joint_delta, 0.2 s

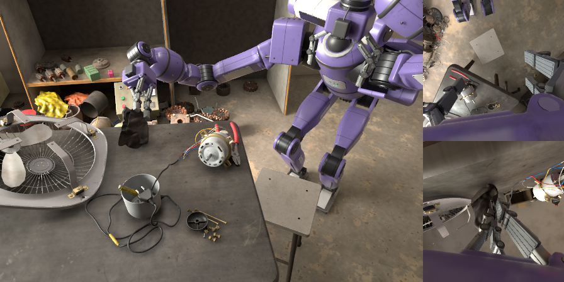R joints 62 61 35 85 96 -80 -16, 748 -401 808, 67 67 -33, -52 74 43, 1. L joints 168 71 -68 106 -48 115 -97, 479 92 1006, 0 0 -100, 0 100 0, 128. Torso joints 106. Camera 1259 302 1433, -58 -46 -67, -62 78 0

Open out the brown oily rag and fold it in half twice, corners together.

R513498497493494494323504
